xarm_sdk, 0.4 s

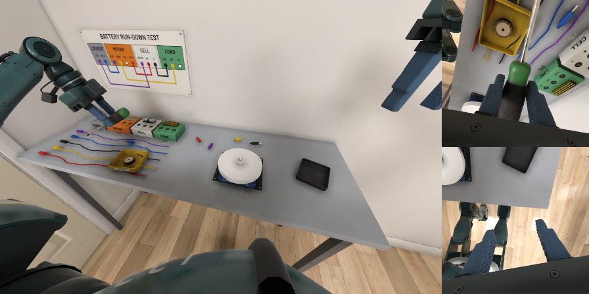R 388 -208 1152, -1 -1 -100, 32 -95 0, 56. L 447 483 988, 13 -40 -91, 96 28 2, 31. Base. Camera 111 21 1242, 74 19 -65, 25 -97 0
right.set_servo_cartesian([388.3, -208.3, 1151.6, 179.8, 0.5, 18.4])
right.set_gripper_position(433)
left.set_servo_cartesian([446.8, 482.9, 988.3, 178.8, 24.6, 105.7])
left.set_gripper_position(239)
base.move(0.0, 0.0, 0.0)

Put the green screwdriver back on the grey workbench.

right.set_servo_cartesian([388.3, -208.4, 1151.6, 179.8, 0.5, 18.4])
left.set_servo_cartesian([440.3, 595.5, 946.3, 179.0, 8.2, 104.8])
left.set_gripper_position(0)
base.move(-0.1, 0.0, 0.0)
